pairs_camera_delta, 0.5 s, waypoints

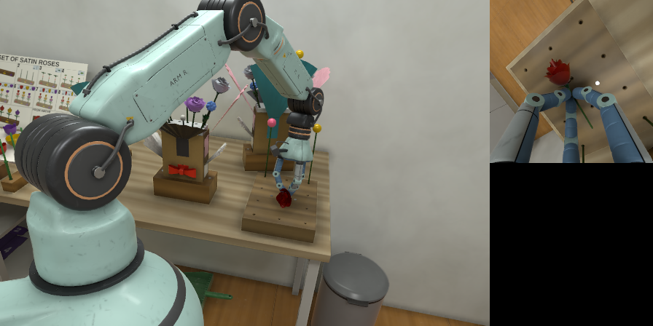R 123 76 1004, -15 97 21, -23 -24 94, 4, tips 0 -9 145, 10 5 147, -9 5 146. Base. Camera 570, 7 -88 -47

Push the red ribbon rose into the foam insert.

position x=-1 y=+8 z=+3 rotation rx=+0.0 ry=-0.7 rz=-0.4 grip=-4 thumb thumb_x=+0 thumb_y=+2 thumb_z=-1 index index_x=-7 index_y=-4 index_z=-3 middle middle_x=+3 middle_y=+1 middle_z=-1 | base forward=+0 left=+0 turn_left=+0.0
